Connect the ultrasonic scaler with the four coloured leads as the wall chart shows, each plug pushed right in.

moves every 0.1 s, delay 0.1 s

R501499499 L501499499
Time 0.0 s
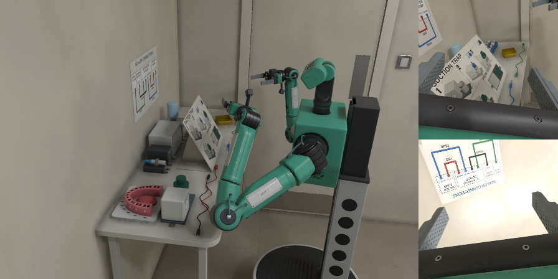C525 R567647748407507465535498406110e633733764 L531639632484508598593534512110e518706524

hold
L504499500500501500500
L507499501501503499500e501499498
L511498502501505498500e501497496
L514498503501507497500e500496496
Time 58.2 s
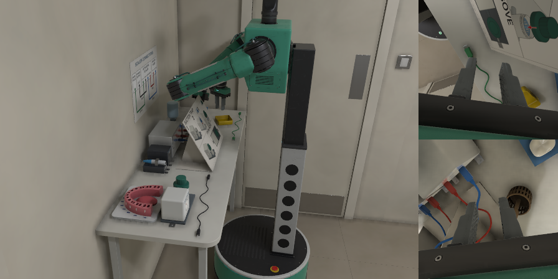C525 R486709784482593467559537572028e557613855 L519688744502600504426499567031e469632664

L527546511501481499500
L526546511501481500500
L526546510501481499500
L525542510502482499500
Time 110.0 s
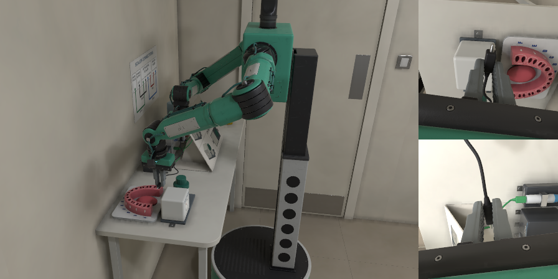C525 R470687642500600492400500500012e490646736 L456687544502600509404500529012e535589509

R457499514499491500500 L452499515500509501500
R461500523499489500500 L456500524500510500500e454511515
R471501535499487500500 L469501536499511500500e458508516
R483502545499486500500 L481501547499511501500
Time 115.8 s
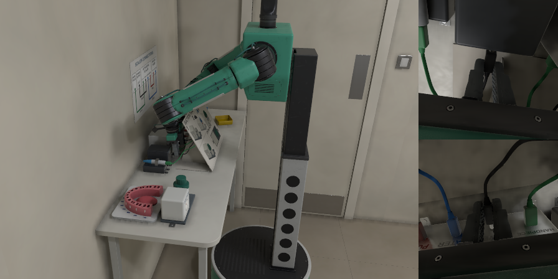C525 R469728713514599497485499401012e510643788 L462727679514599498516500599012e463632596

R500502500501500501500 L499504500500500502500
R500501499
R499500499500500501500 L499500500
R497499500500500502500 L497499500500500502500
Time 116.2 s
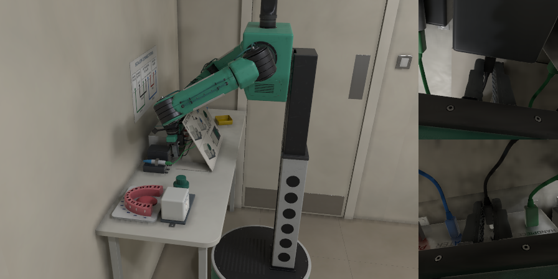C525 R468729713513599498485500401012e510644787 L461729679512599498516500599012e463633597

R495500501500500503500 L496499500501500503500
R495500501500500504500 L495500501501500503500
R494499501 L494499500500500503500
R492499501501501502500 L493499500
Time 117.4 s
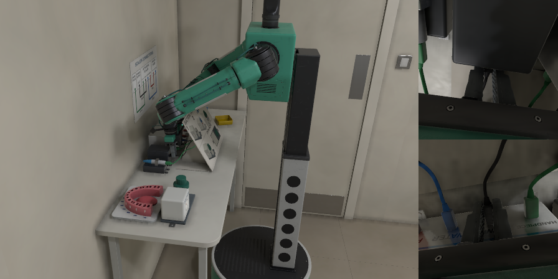C525 R465729713510599498485500401012e509644786 L458729679510600498516500599012e463633599

hold
hold
hold
hold
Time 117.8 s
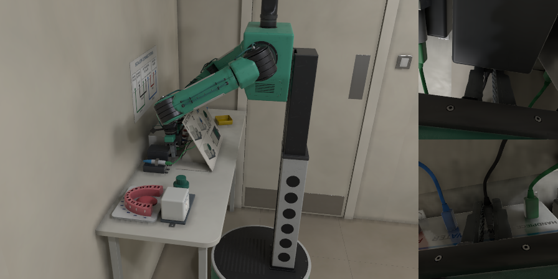C525 R465729713510600498485500401012e509643787 L458729679509600498516500599012e463633598

R499499500500500502500 L499499500501499502500
hold
R500498500 L500499499
L500499499500500501500
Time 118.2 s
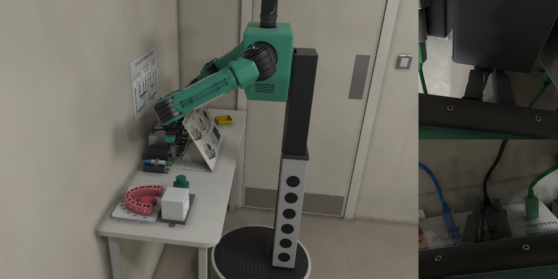C525 R465729713509600498485500401012e510643787 L458729680508600499516500599012e463633597

hold
hold
R502498499 L502499499
R503498499500500501513 L503499499500500501513
hold
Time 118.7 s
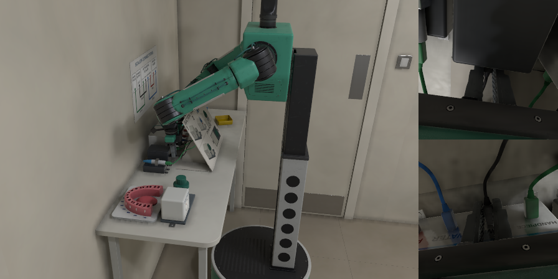C525 R465729713508600498485499401012e510643787 L458729679508600499516500599012e463633597

R501498500 L502497499500500500500
R501492500500500498500 L501491499500500498500
R502483500500501497500 L501483499499500497500
R502471500500501495500 L502472498499499495500
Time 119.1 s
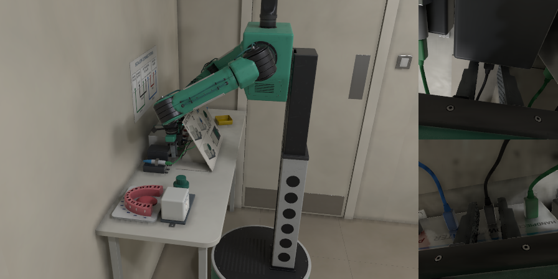C525 R466728713509600498485499401025e510643788 L459728679508600499516500599025e463632597

R503462500500501494504 L502461497499499494504
R501454503500501496500 L499453494499499496500
R499450506500502498504 L497449492500499498504
R499448509500502500500 L496448490500498500500e493472484
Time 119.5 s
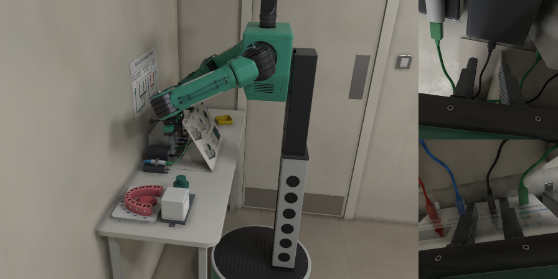C525 R466715714515599498484500401029e508637791 L459715679515599498515500599029e460625593

R499448509500502502507 L496449489500498502507e494471484
R501449510501502505500 L496449487500497505500e496471482
R503451512502503508510 L498451484500497508510e498470479
R505453513503504511500 L501453482500497512500
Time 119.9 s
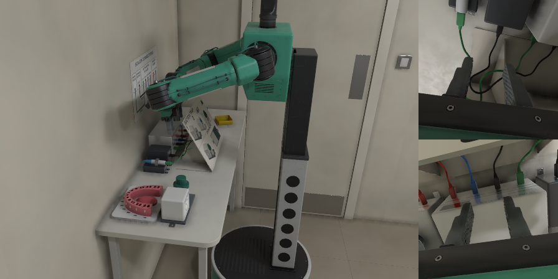C525 R465693718513599497481500402040e508627798 L456693674513599498512500599040e458612584

R508455514504504514509 L503455481501496515509
R509459514504503517500 L505459481501496517500
R509463514504503517508 L505464481500497517508
R509467513504503516500 L505467482500497516500
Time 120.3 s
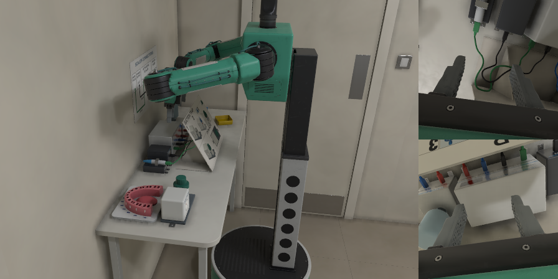C525 R467671725490599503475501403059e513618807 L456671666490599500506500600059e459600574

R508471511503503514503 L504471484500497514503
R506478508502502510500 L503478488500498511500
R504485505502501507500 L502485492500499507500
R502492503 L502493495500499504500
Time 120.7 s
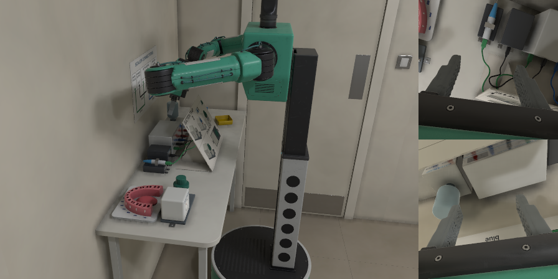C525 R471659730470595508471499404070e518613812 L458658659469595500502500600070e460593568

L501497498
L501499500500500500500
hold
hold
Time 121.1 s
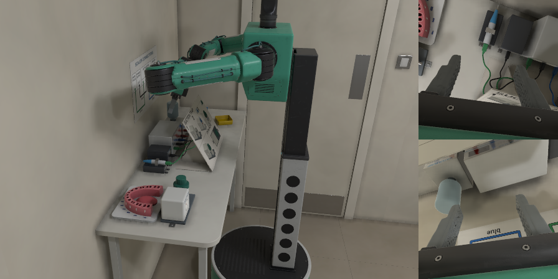C525 R471657731467594510471500404070e519612813 L458656658466594500501500600070e460592567

R502499499
hold
R502499499 L502500499
hold
R502500499
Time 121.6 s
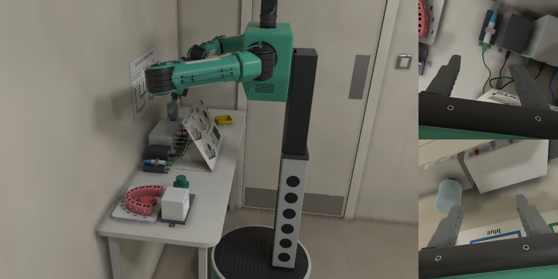C525 R471657731467594510471500404070e519612813 L458657658466594500501500600070e460592567

hold
hold
hold
hold
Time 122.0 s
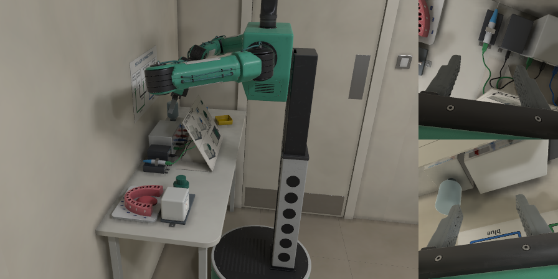C525 R471657731468594510471500404070e519612813 L458657658466594500501500600070e461592567

hold
hold
hold
hold
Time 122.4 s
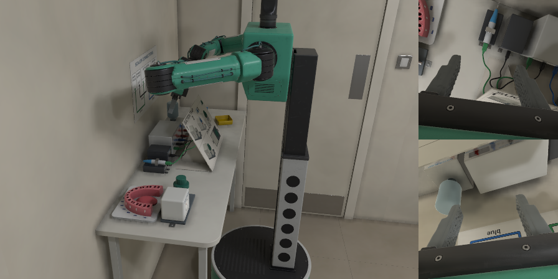C525 R471657731468594510471500404070e519612813 L458657658466594500501500600070e461592567

done
